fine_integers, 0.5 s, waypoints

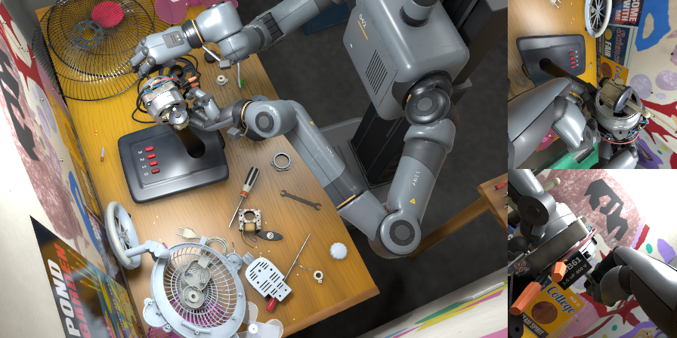R 675 -89 390, 64 -10 -77, 77 21 61, 0, tips 15 43 121, 24 50 124, 6 49 121, -14 43 56. L 600 3 391, 58 -80 17, -30 -2 95, 2, tips 17 -32 107, 25 -58 108, 6 -44 74, -13 -40 67. Base. Camera 676 587 1384, -16 -35 -93, -94 33 4
67494,-8931,39006,16015,19230,4690,0,1529,4329,12140,2371,4958,12379,560,4907,12097,-1360,4325,5618,59996,252,39086,14162,2641,7307,237,1681,-3201,10712,2500,-5819,10765,560,-4357,7438,-1309,-4010,6679,0,0,0

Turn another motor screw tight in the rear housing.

67391,-8753,39284,15989,19247,4683,15,2164,7146,10648,2274,3190,11480,560,4061,11571,-1338,4264,5654,59882,655,38197,14149,2647,7270,685,1686,-3191,10713,2594,-6650,11246,560,-4358,7449,-1328,-4008,6690,-5,0,0
